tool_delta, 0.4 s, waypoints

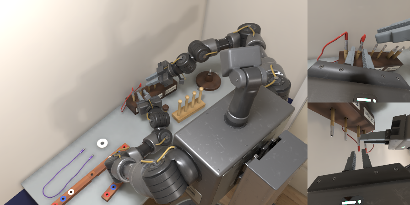R -17 1071 1017, -80 60 3, 8 16 -98, 19. L -51 1130 992, -40 18 90, 91 0 41, 23. Base. Camera 1246, 1 77 64, 100 -1 0

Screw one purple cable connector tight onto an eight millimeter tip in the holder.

R494499467502510442518 L496467438489479515511 B500500500
